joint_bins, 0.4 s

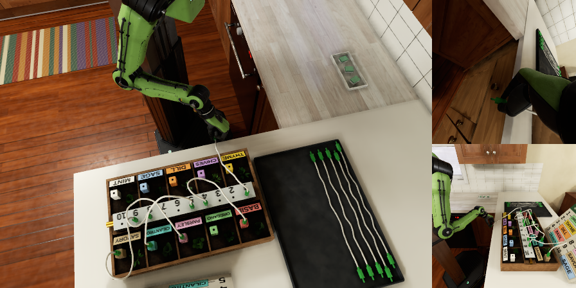R joints -26 12 123 -67 -20, 309 -246 899, -7 -40 -91, 92 33 -22, 1, tips 15 35 124, 16 58 125, 6 43 73, -10 41 64. Torso joints 873. Base. Camera 569 -699 1934, -21 37 -90, 89 45 -2

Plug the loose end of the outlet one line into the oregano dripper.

138 121 158 110 133 0 129 132 127 129 124 127 128 128 125 128 128 125 128 128 128 128
